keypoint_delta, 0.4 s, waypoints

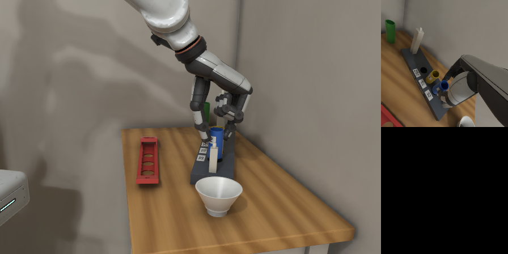R 70 221 688, 0 100 0, 93 0 37, 15, tips 21 41 176, 22 90 177, 9 64 89, -15 60 80, -31 59 73. Camera 313, 1 29 96, 100 -4 0

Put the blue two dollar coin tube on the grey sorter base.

R501517500513499505485499495t502514496i502487496m500500500r500500500l501500500
